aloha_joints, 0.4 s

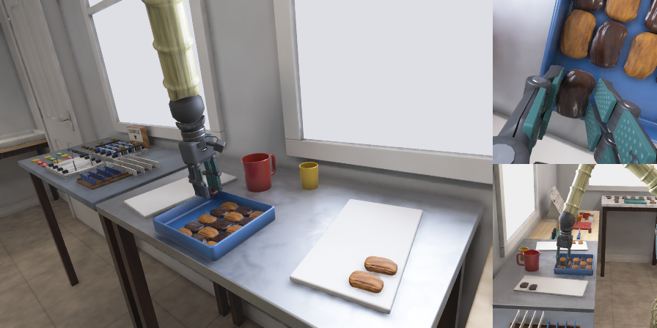R joints 132 4 23 113 -52 -26 -30, 677 -55 67, 10 1 -100, -100 0 -10, 36. Torso joints 712. Base. Camera 194 -710 391, 67 68 -32, 68 -73 -12
[2.306, 0.070, 0.399, 1.973, -0.913, -0.448, -0.518, 0.32, 0.712, 0.000, 0.000, 0.000]

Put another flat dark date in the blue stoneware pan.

[2.261, 0.030, 0.364, 1.960, -0.932, -0.388, -0.493, 0.31, 0.712, 0.000, 0.000, 0.000]
